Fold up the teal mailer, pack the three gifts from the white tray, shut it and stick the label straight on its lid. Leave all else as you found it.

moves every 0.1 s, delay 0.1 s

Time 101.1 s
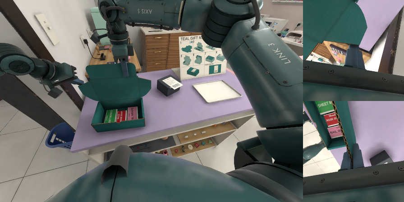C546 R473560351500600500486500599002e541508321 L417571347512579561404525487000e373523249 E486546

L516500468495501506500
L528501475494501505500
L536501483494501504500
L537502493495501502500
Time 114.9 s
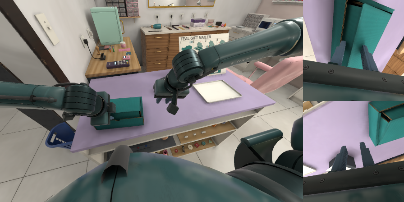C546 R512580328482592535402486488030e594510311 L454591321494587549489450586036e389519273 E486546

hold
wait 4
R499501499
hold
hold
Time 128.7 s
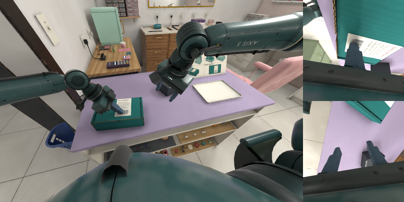C546 R514570329483596524425472560059e597512309 L463596325547588505488500599000e384533271 E486546

L484465498500494502500
L475473496500488503540
L461480495499482505540
L449485493499478506540
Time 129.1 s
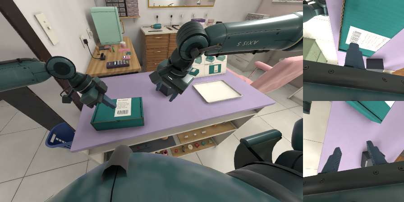C546 R514570329483596524425472560059e597512309 L454582324543590511476500597003e378526262 E486546

L444486492499477506540e481492461
L443486491499477507540e484491461
L444486491499477507535
L443486491499476507500
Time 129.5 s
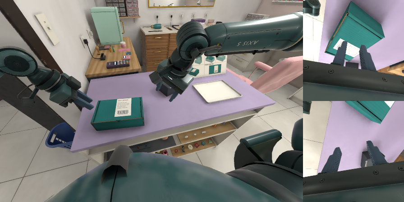C546 R514570329483596524425472560059e597512309 L434577320530593521448498585034e372524249 E486546

L442486491498476507500
L446487492498478506500
L466492495499486504500
L488497498
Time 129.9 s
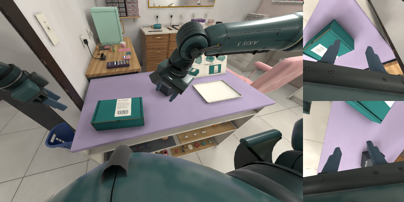C546 R514570329483596524425472560059e597512309 L410571316513595527422493562060e368524235 E486546

hold
hold
hold
hold
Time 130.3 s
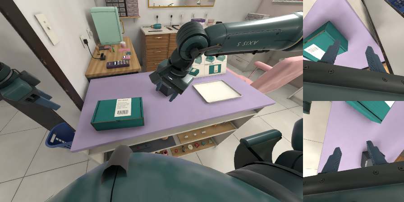C546 R514570329483596524425472560059e597512309 L406570316511596527420492559060e368525234 E486546

hold
hold
hold
hold
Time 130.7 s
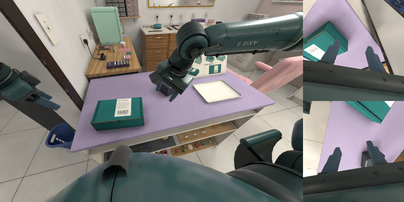C546 R514570329483596524425472560059e597512309 L406570316511596527420492559060e368525234 E486546

hold
hold
hold
hold
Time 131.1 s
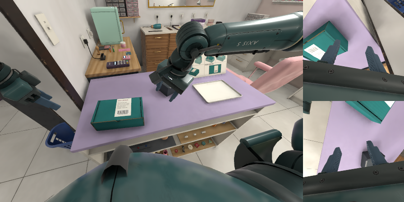C546 R514570329483596524425472560059e597512309 L407570316511596527420492559060e368525234 E486546

done
